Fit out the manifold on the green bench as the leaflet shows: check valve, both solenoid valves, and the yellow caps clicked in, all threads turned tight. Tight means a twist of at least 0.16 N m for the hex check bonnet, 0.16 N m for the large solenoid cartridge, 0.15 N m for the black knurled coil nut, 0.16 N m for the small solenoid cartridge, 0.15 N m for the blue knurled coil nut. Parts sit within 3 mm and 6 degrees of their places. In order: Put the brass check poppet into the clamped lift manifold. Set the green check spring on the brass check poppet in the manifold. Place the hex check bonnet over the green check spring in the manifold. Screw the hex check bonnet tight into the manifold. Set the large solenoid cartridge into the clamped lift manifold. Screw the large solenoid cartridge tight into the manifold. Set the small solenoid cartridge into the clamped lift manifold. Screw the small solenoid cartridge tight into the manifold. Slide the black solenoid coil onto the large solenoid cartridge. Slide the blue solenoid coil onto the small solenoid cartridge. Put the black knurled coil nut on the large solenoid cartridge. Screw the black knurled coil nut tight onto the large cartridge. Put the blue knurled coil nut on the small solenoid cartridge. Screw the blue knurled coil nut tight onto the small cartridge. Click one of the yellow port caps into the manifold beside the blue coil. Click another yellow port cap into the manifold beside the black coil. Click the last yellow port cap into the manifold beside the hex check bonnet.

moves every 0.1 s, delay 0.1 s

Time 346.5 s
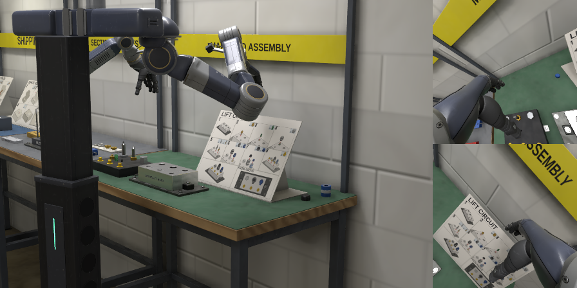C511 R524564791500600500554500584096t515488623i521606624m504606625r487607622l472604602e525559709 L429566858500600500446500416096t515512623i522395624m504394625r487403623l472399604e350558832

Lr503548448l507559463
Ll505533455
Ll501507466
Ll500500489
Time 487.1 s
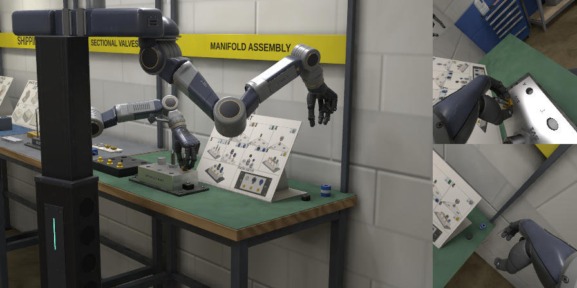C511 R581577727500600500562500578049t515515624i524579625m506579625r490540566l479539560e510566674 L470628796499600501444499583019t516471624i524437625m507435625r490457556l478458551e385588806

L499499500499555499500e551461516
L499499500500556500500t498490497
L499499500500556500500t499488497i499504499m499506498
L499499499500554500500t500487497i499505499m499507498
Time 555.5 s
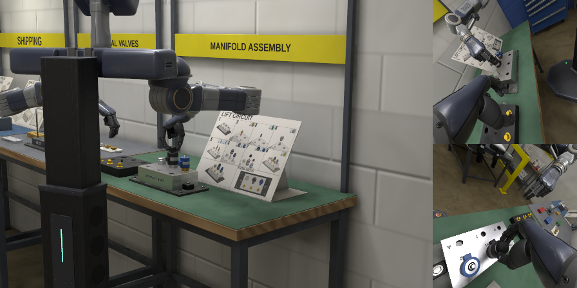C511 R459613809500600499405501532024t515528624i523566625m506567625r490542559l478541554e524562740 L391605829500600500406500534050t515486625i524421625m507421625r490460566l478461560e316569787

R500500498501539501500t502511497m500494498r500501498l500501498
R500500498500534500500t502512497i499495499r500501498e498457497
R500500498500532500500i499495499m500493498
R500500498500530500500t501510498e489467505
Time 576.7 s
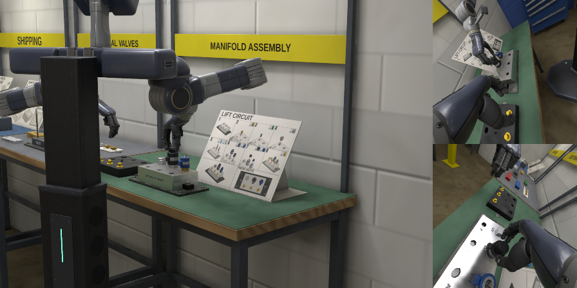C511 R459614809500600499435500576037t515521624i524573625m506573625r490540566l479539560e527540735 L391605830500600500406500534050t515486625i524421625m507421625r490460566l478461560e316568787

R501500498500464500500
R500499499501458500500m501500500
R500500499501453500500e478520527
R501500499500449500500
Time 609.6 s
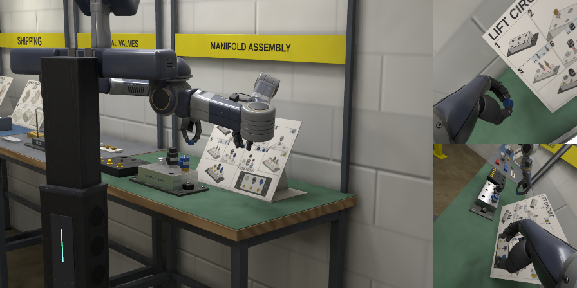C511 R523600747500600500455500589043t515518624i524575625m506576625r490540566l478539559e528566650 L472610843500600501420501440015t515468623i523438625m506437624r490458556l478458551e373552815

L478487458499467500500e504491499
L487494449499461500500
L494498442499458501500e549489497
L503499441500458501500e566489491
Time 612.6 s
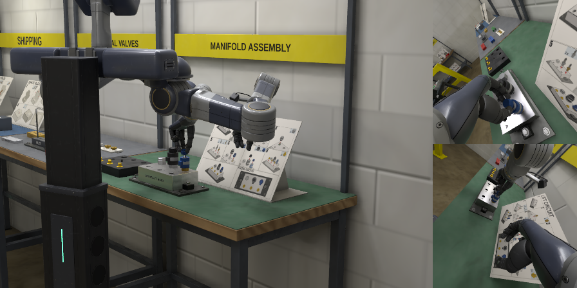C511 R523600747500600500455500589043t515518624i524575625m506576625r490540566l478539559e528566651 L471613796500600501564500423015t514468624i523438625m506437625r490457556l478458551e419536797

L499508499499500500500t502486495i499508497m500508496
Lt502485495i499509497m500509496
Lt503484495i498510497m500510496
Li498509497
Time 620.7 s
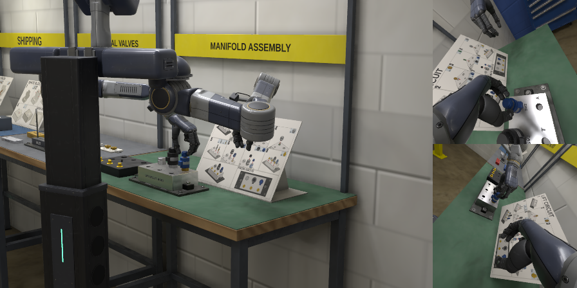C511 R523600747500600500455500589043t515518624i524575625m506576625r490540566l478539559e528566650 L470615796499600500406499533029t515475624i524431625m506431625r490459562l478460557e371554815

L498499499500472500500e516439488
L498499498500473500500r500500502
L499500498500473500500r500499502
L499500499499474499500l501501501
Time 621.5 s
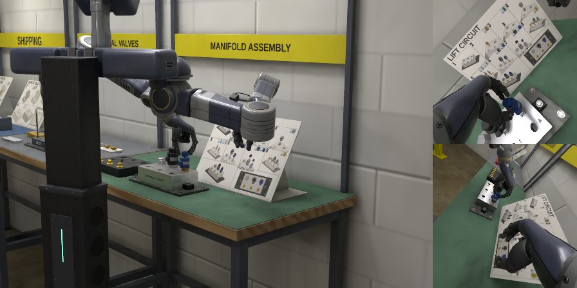C511 R523600747500600500455500589043t515518624i524575625m506576625r490540566l478539559e528566651 L470615796500600499414499448029t515475624i524431625m506430625r490460567l479461560e384525809

L500499500500448500500e547507488
L499500499500447501500
L498500499500446501500e545513484
L498501499500446501500
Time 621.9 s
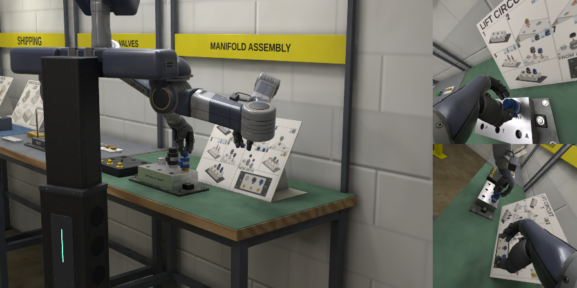C511 R523600746500600500455500589043t515518624i524575625m506576625r490540566l478539559e528566651 L471615796501600500473500404029t515475624i524431625m506430625r490460567l479461560e402528804

L498500499500447501500t500498500i500501500m500503500e536519484
L498500499499454501500t500496500i500504500m500505500
L498500499499463501500m500505500e520514489
L498501499499477501500t500496500i500504500m500505500
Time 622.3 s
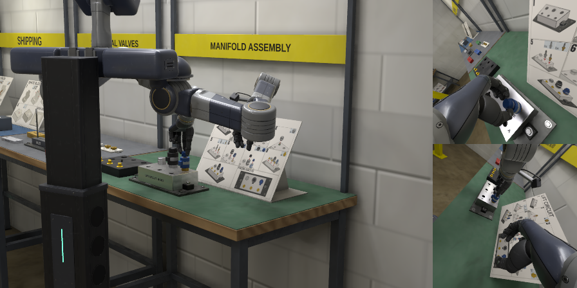C511 R523600747500600500455500589043t515518624i524575625m506576625r490540566l478539559e528566651 L471615796501600500547500412026t515474624i524432625m506433625r490460567l479461560e417535798

L498500499t500497500i500504500
L498500499500499500500t500499500i500499500m500501499
Lt500494498i500502499m500503498r500500498l500499498
L499500499500501500500t501489497i499504499m500505498r500500497l501500497
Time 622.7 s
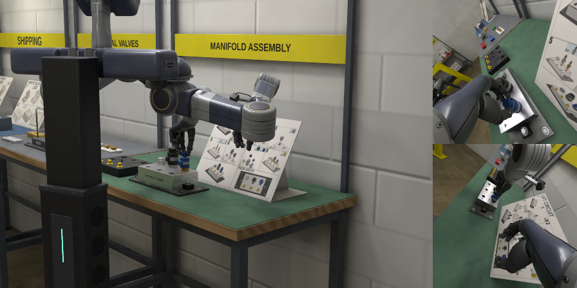C511 R523600747500600500455500589043t515518624i524575625m506576625r490540566l478539559e528566651 L471615796500600500564500423020t515471624i524436625m506436626r490460567l479461560e419538797

L499499499500509500500t501488496m500505498
L498499499500521500500t501488497i499506499m500506498r500500497l501500497
L498499500500536499500i499507498m500507498r500500497e483486509
L498499500500547499500t500488497l500500498
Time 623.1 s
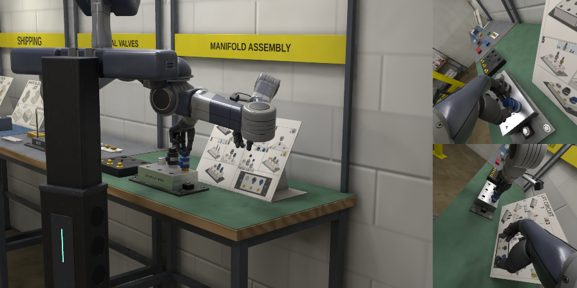C511 R523600746500600500455500589043t515518624i524575625m506576625r490540566l478539559e528566651 L471615796500600500552500414017t516469623i523436625m506437625r490460563l479461557e418536798

L498499499500552499500t500487496i499507498r500500497l500500498e468482514
L499500499500553500500l500500498
L498500499500554500500r500499497l500499498
L498499499500554499500r500499497l500499498e447504521
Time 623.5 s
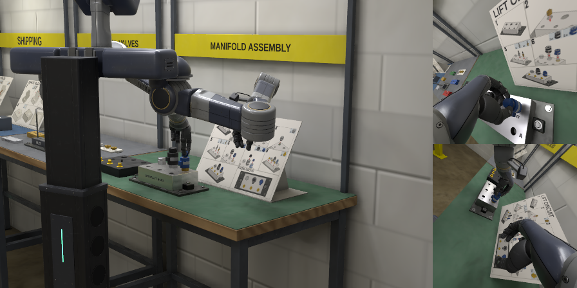C511 R523600747500600500455500589043t515518624i524575625m506576625r490540566l478539559e528566651 L471615796500600500479500402017t516469624i523436625m506438625r490460560l479461554e404529804

L498500499500551499500
L498500499499547499500e458500509
L498500499499541500500r500499499l500499499
L498500498500533500500
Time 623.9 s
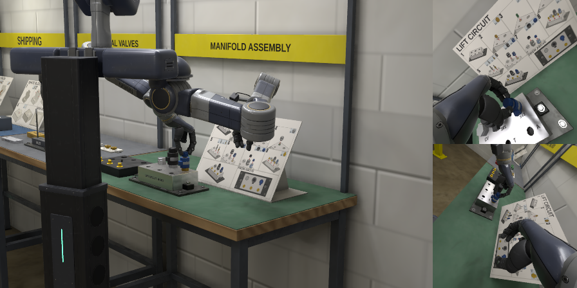C511 R523600747500600500455500589043t515518624i524575625m506576625r490540566l478539559e528566651 L470615796500600500417500444016t516469624i523436625m506438625r490459557l479460552e383529810

L498500499499528499500
L498500499499526499500t499488496m500507497r499499499
L498500499499526500500
L499500500500527500500
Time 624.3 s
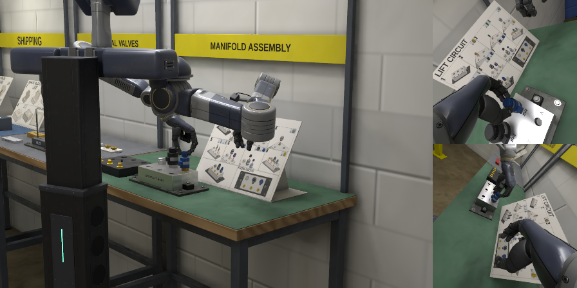C511 R523600747500600500455500589043t515518624i524575625m506576625r490540566l478539559e528566650 L470615796500600500401500487017t515468624i523436625m506437625r490458557l478459551e376530811

L498500500500529500500
L498499499500530499500
L498500499500534499500
L498500500500541500500e517535502
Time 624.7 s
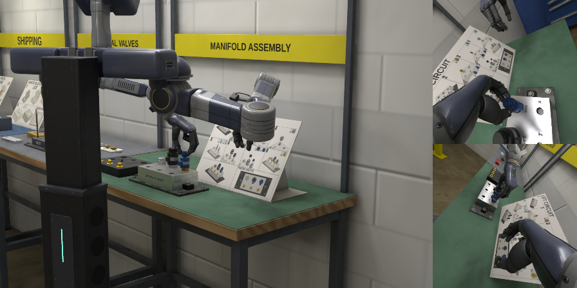C511 R523600747500600500455500589043t515518624i524575625m506576625r490540566l478539559e528566650 L470615796500600500404500529017t515469624i523436625m506438625r490458556l478459551e371547815

L498500500501547500500
L498500500501552500500e541519495
L498500500500554500500
L498500500500554500500e558499487
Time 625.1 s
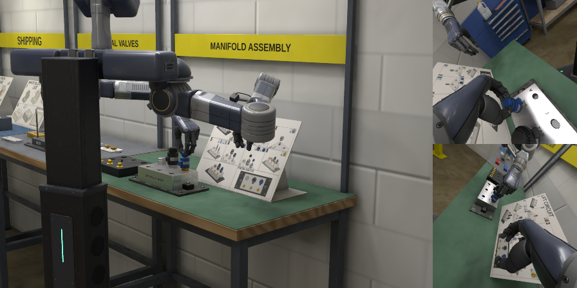C511 R523600747500600500455500589043t515518624i524575625m506576625r490540566l478539559e528566650 L471615796500600500444500583017t515469623i523436625m506437625r490458556l478459551e382559814

L498500499500550500500
L498499499501541500500
L498499500501528500500t501492498i500504499m500504499
Lt500498500i500501500m500501500
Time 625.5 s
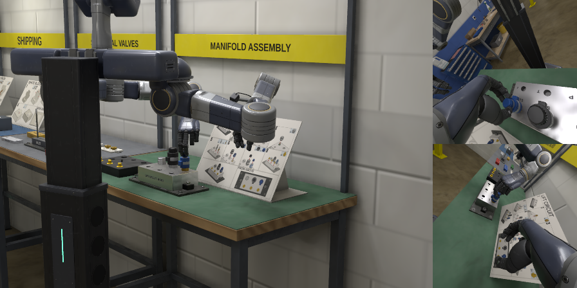C511 R524600747500600500455500589043t515518624i524575625m506576625r490540566l478539559e528566651 L471615796500600499513501599017t515469624i523437625m506438625r490458556l478459551e404559808

L497499500501497500500t500501500i500498500m500498500e500496501
L497500500501484500500t499502500i500497500m500497500
L497500500501471500500t500503500i500496500m500496500
L498500500500458500500m500497500e457505515
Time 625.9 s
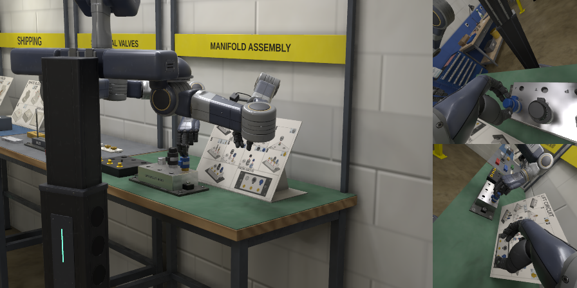C511 R523600746500600500455500589043t515518624i524575625m506576625r490540566l478539559e528566651 L471615796500600500513500599021t514471624i524435625m506436625r490458556l478459551e404558808

L498499499500450500500t500502500
L498499499500447500500t500502500i500499500m500497500r500500503l500501502e447497511
L498499499500447499500i500499500r500501504l501503503e453488508
L499498499500450499500i500499500l501502505
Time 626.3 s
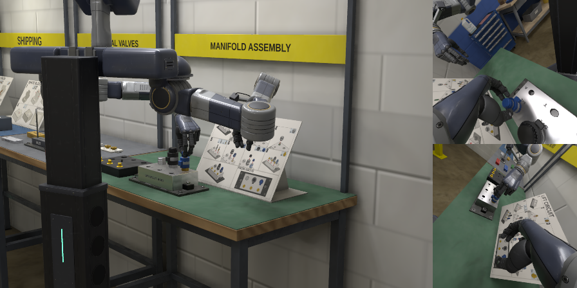C511 R523600747500600500455500589043t515518624i524575625m506576625r490540566l478539559e528565650 L470615796499600500447499585026t515474624i524432625m506433625r490458557l478459552e384559814

L499499498499453499500r500501506l500501503e474465500
L499498499500461499500t500501500r500501505l500500502
L498499499500468500500r500501505l500500502
L499499499500471500500r500500502e508456492
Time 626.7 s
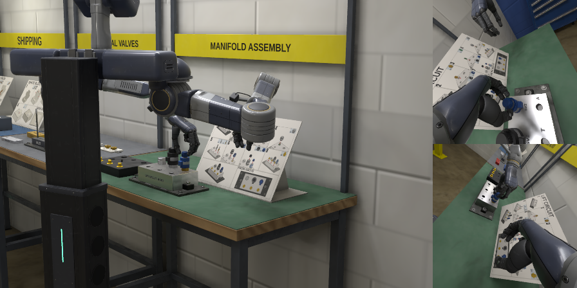C511 R523600747500600500455500589043t515518624i524575625m506576625r490540566l478539559e528566651 L470615796499600500405499532029t514475624i524431625m506431625r490459563l478461556e372545814

L499500499500473499500r500500501l501500502
L499500498500474499500l501500502e517467489
L499500498499475500500e511488495
L499499499499475500500e506503501
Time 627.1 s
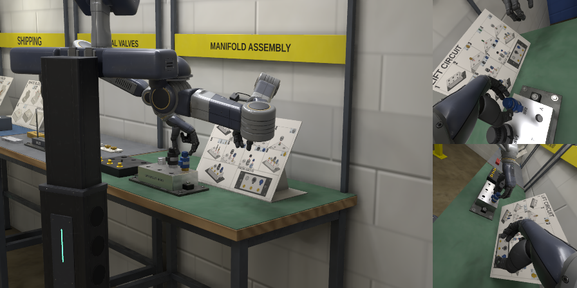C511 R523600747500600500455500589043t515518624i524575625m506576625r490540566l478539559e528566651 L470615796500600500400500491029t514475624i524431625m506431625r490460566l479461558e377527810

L499499500500474500500
L499499500500467500500
L500499499500458500500e530505497
L500499499501452500500
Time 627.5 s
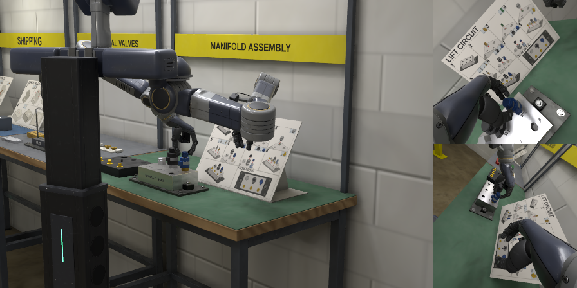C511 R523600747500600500455500589043t515518624i524575625m506576625r490540566l478539559e528566651 L470615796500600499413499451029t514475624i524431625m506431625r490460566l479461559e381529810

L500499499501449500500e548506489
L500500500500447500500e550507485
L499500500500446501500
L498500499500446501500e543516483
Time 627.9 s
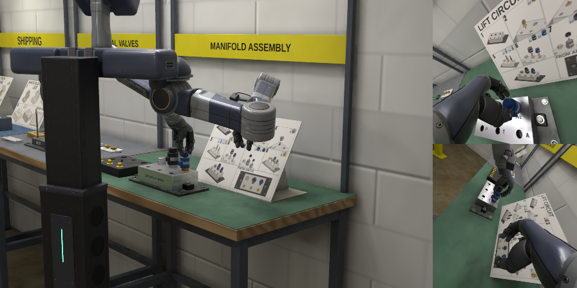C511 R523600746500600500455500589043t515518624i524575625m506576625r490540566l478539559e528566651 L471615796501600500469500405029t514475624i524431625m506431625r490460566l479461559e400532806

L498500499499447501500i500501500m500501500
L498500499499452501500t501496500i500505500m500505500e530517485
L498501499499460501500
L498500499500474501500i500505500m500505500
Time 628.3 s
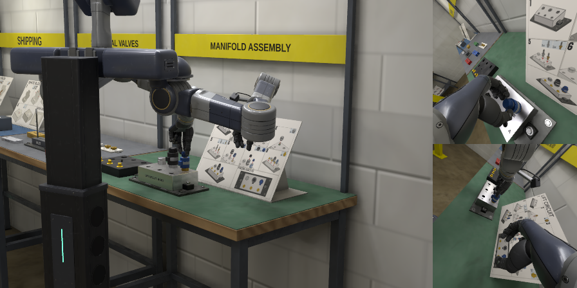C511 R523600747500600500455500589043t515518624i524575625m506576625r490540566l478539559e528566651 L471615796501600500545499411027t514475624i524433625m506432625r490460566l479461559e415539800

Lt500497501i500503500m500504500
Li500501500
L498500499500500500500t500499500m500501499
Lt500495498i499504499m500503498
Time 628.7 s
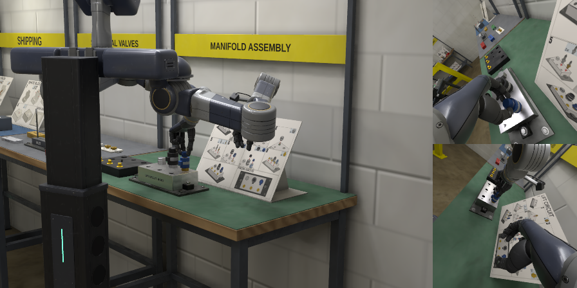C511 R523600747500600500455500589043t515518624i524575625m506576625r490540566l478539559e528566651 L471615796500600500564500423020t515471625i524436626m506437626r490460566l479461559e419542798

Lt501489496i499507498m500506497r500500497l500500498
Lt501487496i499508498m500507498l501500497
L499499500500503500500t501487496i499508498m500507498r500500497
L499499500500513500500t501486496i499509497r500500497l501499497e495493502
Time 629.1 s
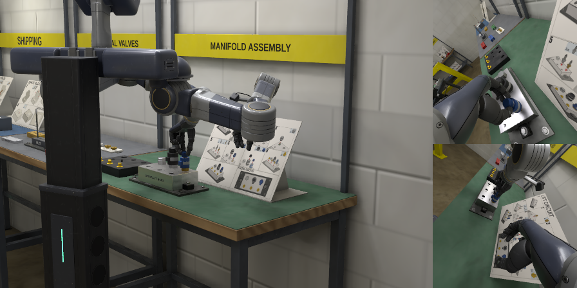C511 R523600747500600500455500589043t515518624i524575625m506576625r490540566l478539559e528566651 L471615796500600500564500423017t515470624i524437625m506438625r490460564l479461557e419542798

L499499499500525499500m500507497
L499499499500539499500r500500497l500500498e480486511
L499499499500549499500r500499497l500500498e471481514
L499499499500553499500
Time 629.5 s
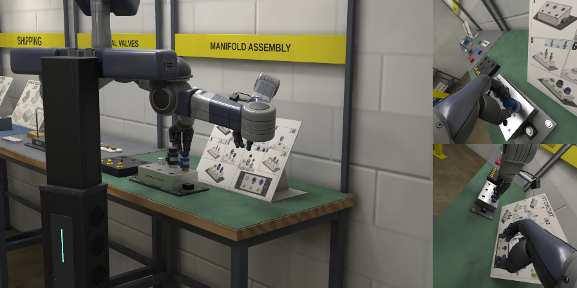C511 R523600747500600500455500589043t515518624i524575625m506576625r490540566l478539559e528566651 L471615796500600500533500406017t515470624i524438625m507438625r490460561l479460554e414537801

L498499499500554500500t502487496i498507498m499506498r500499497l500499498e459486516
L499499499500554500500
L498499498500553499500e451492514
L498499498499549499500m500505498r500499499l500499499
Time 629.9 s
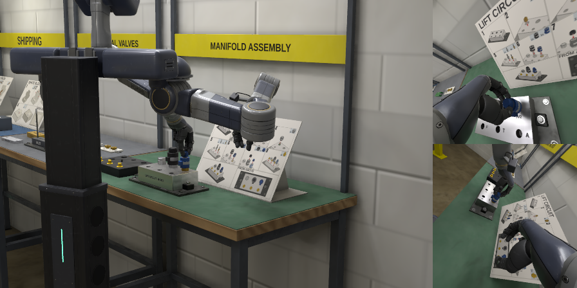C511 R523600747500600500455500589043t515518624i524575625m506576625r490540566l478539559e528566651 L471615796499600500454500411017t515470624i524438625m506439625r490459557l478460552e396531808

L498500498499546500500e462495506
L498500498499539499500t500489497l500499499e475489500
L498499498500531499500r499499499
L498499498500526500500
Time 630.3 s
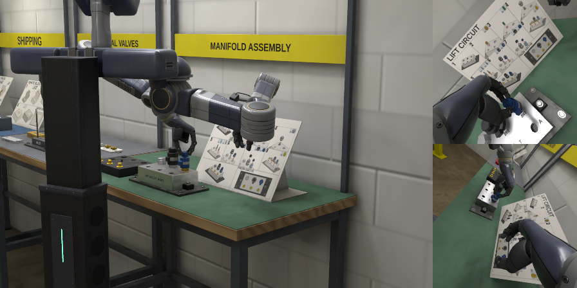C511 R523600747500600500455500589043t515518624i524575625m506576625r490540566l478539559e528566650 L470615796499600500408499461017t516469624i523437626m506438625r490458556l478459551e381527810

L498500499499525500500
L498500499499526499500e482533511
L498499499499527499500
L498499500499528500500
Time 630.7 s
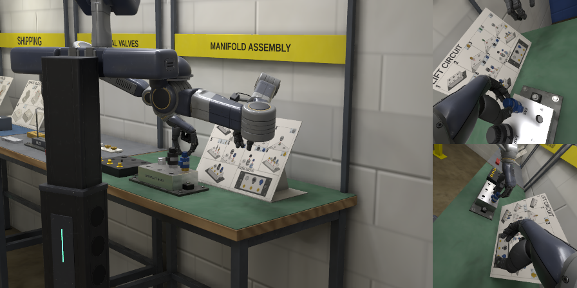C511 R523600746500600500455500589043t515518624i524575625m506576625r490540566l478539559e528566650 L471615796500600500400500499017t515469624i523437625m506438625r489457556l478458551e374532812

L498500499500529500500
L498500499500534500500
L498499499500542500500e518535501
L498500500500548500500
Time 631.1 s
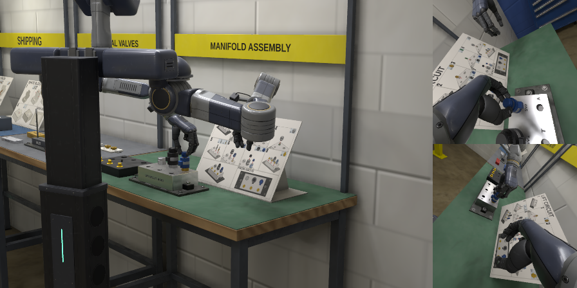C511 R523600747500600500455500589043t515518624i524575625m506576625r490540566l478539559e528566650 L471615796500600500410500543017t515469624i523437626m506438625r489457556l478458551e372552815

L498500500500551500500e543516495
L498500500501553500500
L498500500501554500500e556501486
L498499500500550500500
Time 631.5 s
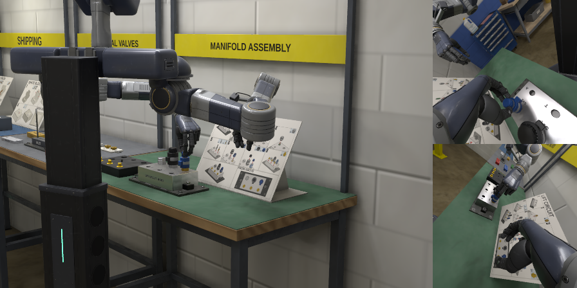C511 R523600747500600500455500589043t515518624i524575625m506576625r490540566l478539559e528566650 L471615796500600500464500593017t515469624i523437625m506438625r489457556l478458551e389560813

L498499500500541500500e544495482
L497499500500527500500t501494499i500505499m500503499
L497499500501510500500t500499500i500501500m500501500
L497499499501494500500t500501500i500499500m500499500
